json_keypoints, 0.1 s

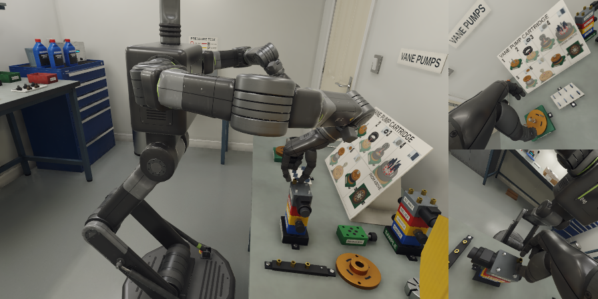R 390 -230 171, 0 1 -100, -99 15 0, 7, tips 15 31 124, 15 62 125, 6 44 74, -10 40 66, -21 39 60. L 414 190 247, 0 0 -100, -100 2 0, 72, tips 15 -3 125, 23 -90 126, 6 -91 126, -10 -40 66, -22 -39 59. Base. Camera 245 -865 530, -7 91 -41, 99 9 4
{"right": {"points": [389.8, -231.3, 291.3, 403.5, -232.2, 171.3, 376.9, -228.1, 171.3], "thumb": [14.7, 31.1, 124.1], "index": [15.4, 62.5, 125.2], "middle": [6.2, 43.6, 74.2], "ring": [-9.8, 40.5, 66.1], "little": [-21.0, 38.8, 59.7]}, "left": {"points": [413.3, 189.9, 366.9, 367.6, 190.6, 246.7, 460.0, 189.0, 247.1], "thumb": [14.8, -2.9, 124.6], "index": [23.3, -90.3, 125.6], "middle": [5.9, -90.5, 125.6], "ring": [-10.0, -40.1, 65.9], "little": [-21.5, -39.3, 59.1]}, "base": [0.0, 0.0, 0.000]}

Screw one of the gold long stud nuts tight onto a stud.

{"right": {"points": [390.0, -230.8, 291.3, 403.2, -226.0, 171.4, 378.2, -236.7, 171.3], "thumb": [14.3, 31.5, 123.9], "index": [15.3, 62.2, 125.1], "middle": [6.1, 43.7, 74.4], "ring": [-9.9, 40.5, 66.0], "little": [-20.7, 38.7, 59.7]}, "left": {"points": [413.1, 189.9, 366.9, 367.3, 190.6, 246.7, 459.9, 189.1, 247.1], "thumb": [14.9, -2.3, 124.5], "index": [23.3, -90.6, 125.6], "middle": [5.9, -90.7, 125.7], "ring": [-10.1, -40.0, 65.7], "little": [-21.0, -39.4, 58.9]}, "base": [-0.1, 0.0, 0.000]}
